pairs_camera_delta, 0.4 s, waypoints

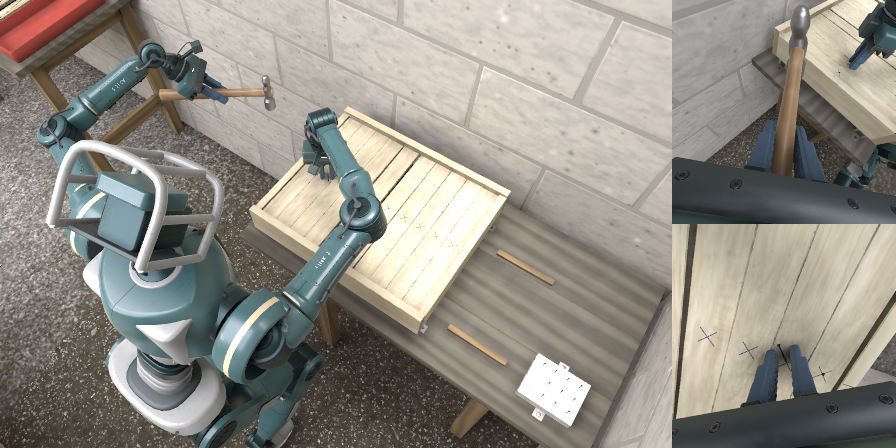R -23 -135 1421, 5 51 86, -100 -2 7, 16. L -305 -350 1423, 74 35 58, -2 86 -50, 21. Base. Camera 1287, -5 -51 -86

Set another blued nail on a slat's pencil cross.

R: position x=+0 y=+1 z=+2 rotation rx=+0.1 ry=+0.0 rz=+0.0 | L: position x=+0 y=+0 z=-2 rotation rx=+0.0 ry=+0.6 rz=-0.4 grip=-21 | base forward=+0 left=+0 turn_left=+0.0
